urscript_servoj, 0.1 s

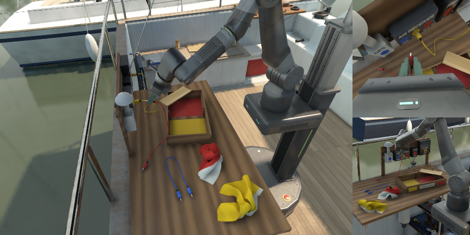R joints -14 37 84 -33 39 64, 684 26 212, 46 -23 -86, -46 -89 0, 12. Torso joints 500. Base. Camera 674 789 765, -9 -74 -66, -98 17 -5
servoj([-0.2529, 0.6542, 1.4583, -0.5683, 0.6833, 1.1110])
rq_move(228)
set_torso([0.500])
set_base([0.000, 0.000, 0.0000])

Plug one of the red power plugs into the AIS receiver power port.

servoj([-0.1344, 0.6202, 1.4979, -0.3977, 0.5535, 0.6963])
rq_move(255)
set_base([0.000, 0.000, 0.0003])
